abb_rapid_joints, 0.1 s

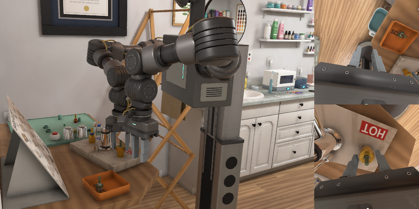R joints 91 -12 -107 98 -73 -1 142, 389 67 74, 0 0 -100, -84 55 0, 45. L joints 118 57 -125 129 -72 5 3, 402 375 164, 0 0 -100, 43 -90 0, 28. Torso joints 784. Base. Camera 663 1221 550, -34 -91 -24, -94 34 3
T_ROB_R: MoveAbsJ [91.5,-12.0,-106.9,97.6,-72.8,-0.9,142.4], vmax, fine, tool0;
T_ROB_R: g_MoveTo 45.2;
T_ROB_L: MoveAbsJ [117.8,57.0,-125.2,128.8,-72.0,4.6,3.2], vmax, fine, tool0;
T_ROB_L: g_MoveTo 27.9;
Set_torso [783.6];
Set_base [0.0,0.0,0.0];

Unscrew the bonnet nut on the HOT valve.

T_ROB_R: MoveAbsJ [91.4,-12.0,-106.9,97.6,-72.8,-0.9,142.4], vmax, fine, tool0;
T_ROB_R: g_MoveTo 26.2;
